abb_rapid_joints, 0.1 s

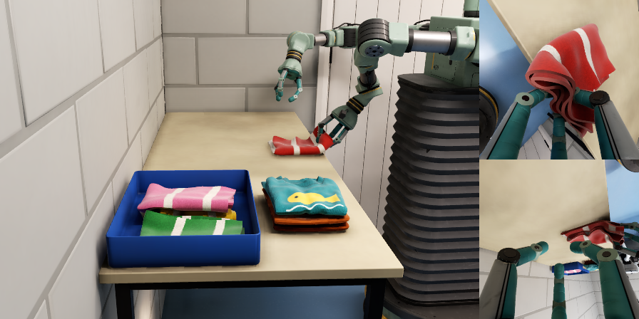R joints 85 56 -88 91 -95 66 77, 591 -255 150, 30 49 -82, -47 82 32, 40, tips 0 -28 147, 24 14 147, -24 14 147. L joints 97 -6 -131 111 -160 87 110, 484 -41 27, 63 0 -78, 78 0 63, 11, tips 0 17 147, 10 -6 147, -10 -6 146. Torso joints 328. Base. Camera 928 1574 506, -9 -95 -31, -100 9 1
T_ROB_R: MoveAbsJ [85.5,55.8,-87.8,90.5,-94.8,66.3,76.7], vmax, fine, tool0;
T_ROB_R: g_MoveTo 39.9;
T_ROB_R: Set_thumb [0.0,-28.1,146.9];
T_ROB_R: Set_index [24.4,14.3,146.5];
T_ROB_R: Set_middle [-23.7,13.8,146.9];
T_ROB_L: MoveAbsJ [97.4,-5.8,-130.6,111.1,-160.0,87.0,110.2], vmax, fine, tool0;
T_ROB_L: g_MoveTo 10.9;
T_ROB_L: Set_thumb [0.0,16.6,147.2];
T_ROB_L: Set_index [10.3,-6.1,147.3];
T_ROB_L: Set_middle [-10.1,-6.1,146.4];
Set_torso [327.6];
Set_base [0.0,0.0,0.0];

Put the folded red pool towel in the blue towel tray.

T_ROB_R: MoveAbsJ [85.5,55.8,-87.7,90.6,-94.8,66.3,76.7], vmax, fine, tool0;
T_ROB_R: Set_thumb [0.0,-28.4,146.9];
T_ROB_R: Set_index [24.2,14.2,146.5];
T_ROB_R: Set_middle [-23.3,13.4,146.9];
T_ROB_L: MoveAbsJ [99.8,-4.8,-128.6,111.8,-156.9,86.2,108.2], vmax, fine, tool0;
T_ROB_L: g_MoveTo 0.0;
T_ROB_L: Set_thumb [0.0,-2.2,137.4];
T_ROB_L: Set_index [-11.1,6.3,131.8];
T_ROB_L: Set_middle [11.7,6.5,131.8];
Set_base [-0.2,0.0,0.0];
